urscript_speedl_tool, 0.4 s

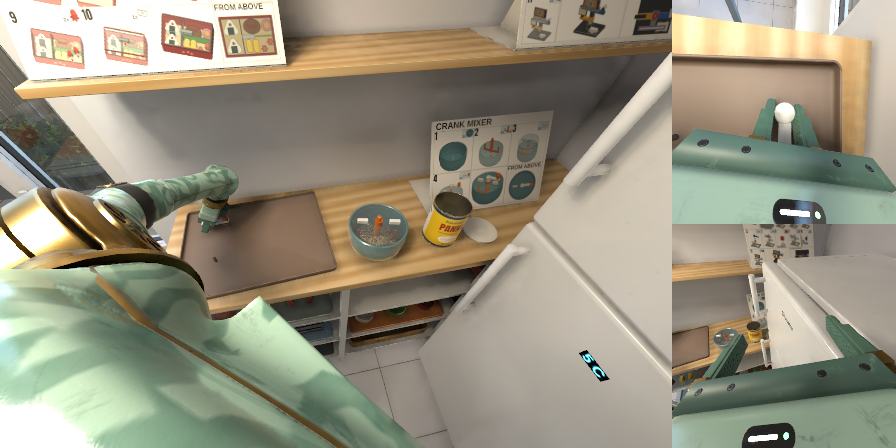R 447 36 -23, 18 29 94, 96 -25 -10, 110. L -418 624 541, -50 86 -2, -5 0 100, 24. Base. Head 40 49. Camera 646, 0 75 66, 100 0 0

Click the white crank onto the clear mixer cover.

speedl(in_tool([0.000, -0.001, 0.000, 0.00, 0.00, 0.00]), a=5) # right
rq_move(0) # right
speedl(in_tool([0.020, 0.001, -0.202, -0.03, -0.02, 0.05]), a=5) # left
rq_move(255) # left
set_base([0.000, 0.000, 0.000])
set_head([0.00, 0.00])
